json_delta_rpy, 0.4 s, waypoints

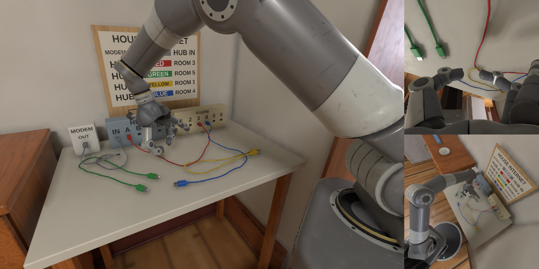R 624 15 900, -26 -16 -95, 26 -96 9, 31, tips 0 -28 158, 30 125 157, 0 26 160, -30 124 157. Base. Camera 164 402 1223, 55 -72 -42, -79 -61 1

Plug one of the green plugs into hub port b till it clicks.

{"arm": {"position": {"x": -9.9, "y": 73.9, "z": -25.2}, "rotation": {"roll": -3.2, "pitch": 12.2, "yaw": 10.5}, "thumb": {"thumb_x": 0.0, "thumb_y": 0.1, "thumb_z": 0.0}, "index": {"index_x": 0.0, "index_y": 0.7, "index_z": -0.6}, "middle": {"middle_x": 0.0, "middle_y": -0.2, "middle_z": -0.1}, "ring": {"ring_x": 0.0, "ring_y": -0.7, "ring_z": -0.1}}, "base": {"forward": 0.1, "left": 0.0, "turn_left": 0.0}}
